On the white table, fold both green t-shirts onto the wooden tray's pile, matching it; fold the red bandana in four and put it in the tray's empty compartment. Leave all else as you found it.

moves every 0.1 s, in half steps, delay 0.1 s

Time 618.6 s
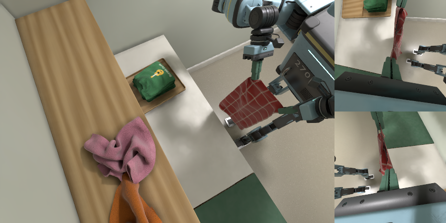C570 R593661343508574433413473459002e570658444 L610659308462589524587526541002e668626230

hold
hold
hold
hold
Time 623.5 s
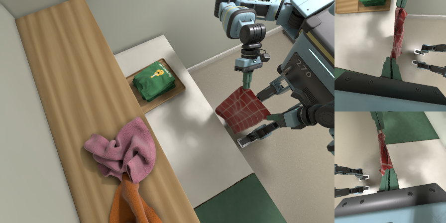C570 R590681342509574433413473459002e576669450 L606679307462589524587527541002e668636229

R466512484498500504500 L466514484497500505500e496508500
R462508482497500505500 L462510482497500505500e493510501
R457508480497500507500 L457508478497500505500
R452506480497500507500 L453504478497500507500
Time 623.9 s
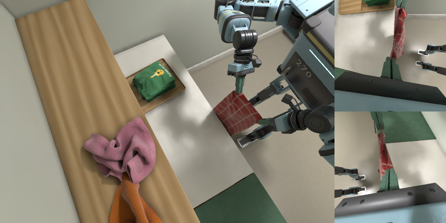C570 R582684338506573432414470460002e575671448 L599682304459588522587530540002e667638229

R453504478497500507500 L453504478496500509500
R453502478497502507500 L455502479496500509500
R455502479497502507500e495496487 L457502480497500507500
R457498480497500507500 L457500480497500507500
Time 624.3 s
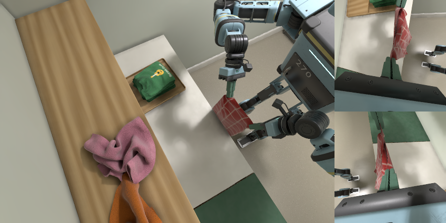C570 R572685334503572430415465460002e574672444 L589683299454587520585536539002e665640230

R456496481497500507500 L457498480498500508500
R457498480497500507500 L457496480499500506500
R457496480497500507500 L457494480497498505500
R457494480497502505500 L457494480497498507500
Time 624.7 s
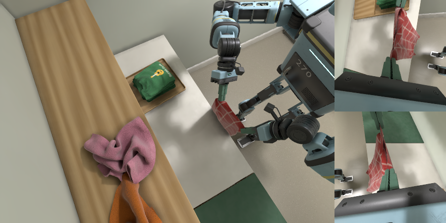C570 R563685329499570429417459461002e573672441 L580683294450585519583540538002e663641231

R457494480497502505500 L457496480497500507500e488496507
R457496480497500507500 L457496480497500505500
R457498480497500507500 L457496480497500505500
R456496481497502505500 L458498480497500507500
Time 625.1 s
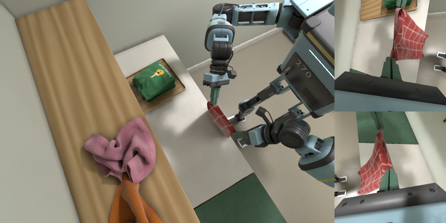C570 R553684325496569427419455462002e572672436 L570682290447583516581545538002e660641233

R456498481497502505500 L458500480497500507500
R457500480497500505500 L457500480497500505500
R457500480497500505500 L457500480497500505500
R457500480497500507500 L457500480497500505500
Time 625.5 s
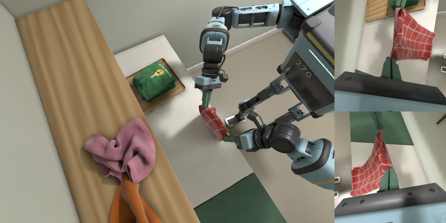C570 R544684321493567426421451463002e571672431 L561682286443581515579549536002e656642235

R457500480497500507500 L458500480499500506500
R460500481497502505500 L460500481499500506500
R466498484498502504500 L464498483497498505500
R473500487498500504500 L473498487497498505500
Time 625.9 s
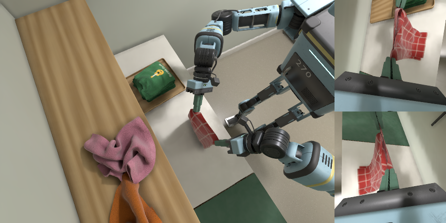C570 R535684316491565425423447464002e570671425 L552682282440579514578552536002e652644238

R480500491498500504500 L482500491498500504500
L491500496
L496498498
hold
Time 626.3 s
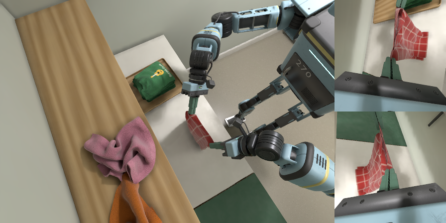C570 R530684314489564424424446464002e570671422 L548682279439578513576554535002e651644239

hold
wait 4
R504500502 L504500502 B502500500
R507500503 L510500502 B505499500
R512500503 L514500504 B507499500
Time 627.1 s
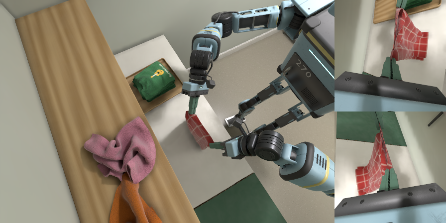C570 R531684314489564424424445465002e569671422 L548682280439578513576554535002e650644239

R515502505 L515502505e512490493 B509499500
R523502508 L522500506 B512499500
R527500508 L526498506 B514498500
R527502508 L527504508 B514498500
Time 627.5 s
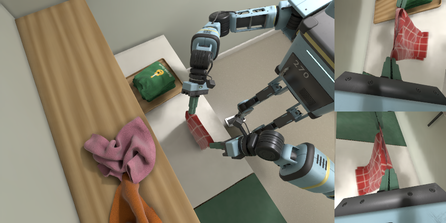C570 R530683314489564424424445465002e566671423 L548681280438578513576555535002e649643236

R524500509 L527500508 B515498500
R529498509 L529498509 B515498500
R527500508 L527500508 B514498500
R523502507 L523502508 B512499501
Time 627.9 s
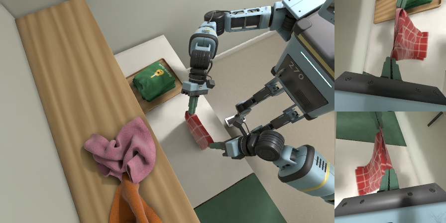C570 R530683314489564424424445465002e561672425 L548682279438578513576555535002e647643232

R521500508 L521500508 B510499501
R517498506 L518498504 B508499500
R512498503 L512498503 B506499500
L505500503
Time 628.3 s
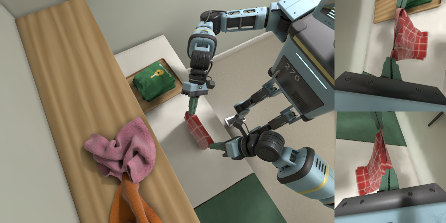C570 R530684314489564424424445465002e557673426 L548682279438578513576554535002e645643229

R502500501 L502500501
hold
hold
hold
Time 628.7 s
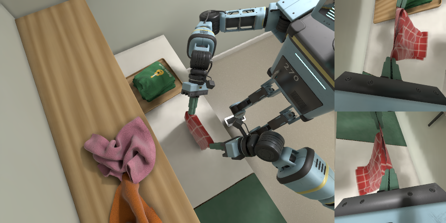C570 R530684314489564424424446465002e556673426 L548682279439578513576554535002e645643228

hold
hold
hold
hold
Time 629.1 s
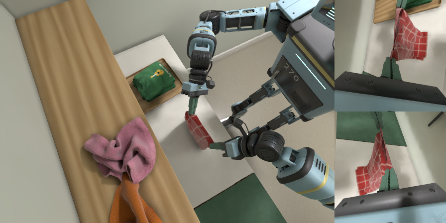C570 R530684314489564424424446465002e556673426 L548682279439578513576554535002e644643228

hold
R485510495499498502500 L486510496499498502500
R468520492498498504500 L472522494498496504500
R453536487497496505500 L459536489497496505500
